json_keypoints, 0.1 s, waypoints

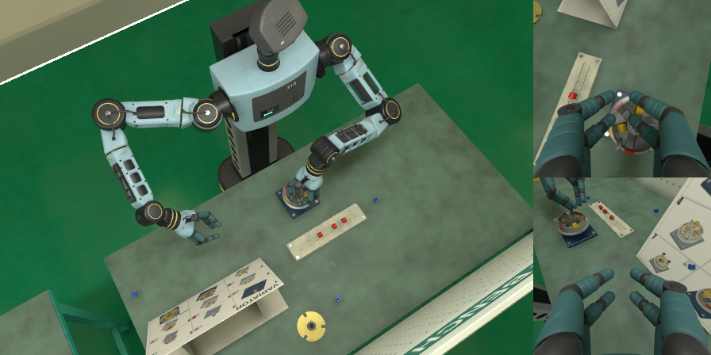R 333 -387 139, 44 62 -65, 82 -58 0, 20, tips 19 -18 132, 19 18 131, -19 18 131, -19 -18 131. L 376 -83 117, 15 -46 -88, -96 -29 -1, 17, tips 18 17 131, 19 -17 131, -19 -17 131, -19 17 131. Base. Camera 760 -418 1463, -35 19 -92, 52 85 -2
{"right": {"points": [279.8, -461.4, 216.7, 316.5, -375.1, 139.2, 349.2, -398.3, 139.3], "thumb": [18.6, -18.1, 131.6], "index": [18.6, 18.2, 131.4], "middle": [-18.6, 18.3, 131.1], "ring": [-18.6, -18.3, 131.4]}, "left": {"points": [358.2, -27.9, 222.1, 357.8, -88.3, 116.8, 393.5, -77.5, 117.0], "thumb": [18.4, 16.6, 131.2], "index": [18.6, -16.9, 130.8], "middle": [-18.6, -16.7, 131.4], "ring": [-18.6, 16.9, 130.8]}, "base": [0.0, 0.0, 0.000]}

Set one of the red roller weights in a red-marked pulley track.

{"right": {"points": [279.9, -462.7, 216.8, 315.8, -376.3, 139.1, 348.5, -399.1, 139.1], "thumb": [18.6, -18.2, 131.5], "index": [18.6, 18.3, 131.3], "middle": [-18.6, 18.5, 131.1], "ring": [-18.6, -18.4, 131.4]}, "left": {"points": [382.2, -5.7, 203.2, 423.0, -65.6, 105.8, 447.7, -38.3, 106.4], "thumb": [18.4, 16.3, 131.1], "index": [18.6, -17.0, 130.8], "middle": [-18.6, -16.4, 130.6]}, "base": [-0.1, 0.0, 0.000]}
